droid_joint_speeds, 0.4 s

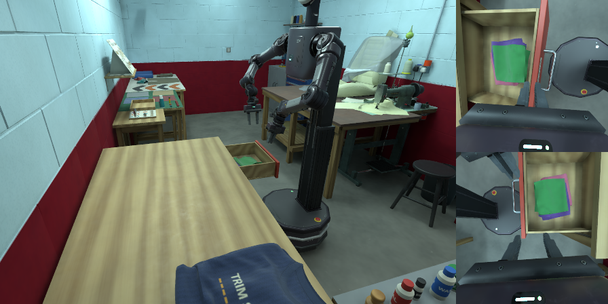R joints 38 58 -78 114 -56 -25 36, 313 -149 915, -1 27 -96, 100 6 1, 47. L joints 34 34 -101 106 -22 -60 32, 263 24 842, 27 -14 -95, -96 -4 -27, 11. Torso joints 909. Base. Camera 924 1395 1463, -24 -87 -42, -96 27 0

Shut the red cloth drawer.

[0.01, 0.47, 0.09, 0.34, -0.10, 0.11, 0.07, 0.49, 0.00, -0.42, -0.44, -0.37, 0.44, -0.32, -0.05, 1.00, 0.000, 0.000, 0.000, 0.000]
